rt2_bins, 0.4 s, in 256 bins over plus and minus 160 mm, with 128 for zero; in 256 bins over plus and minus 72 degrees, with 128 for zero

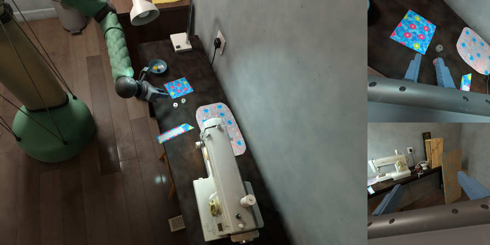R 844 -29 368, 54 84 -7, 84 -53 13, 110. L 410 750 71, -13 76 -63, 90 36 25, 30. Camera 1024 606 965, -44 19 -88, 28 96 7

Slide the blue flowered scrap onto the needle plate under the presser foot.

0 128 128 128 128 128 128 0 98 141 128 122 147 113 178
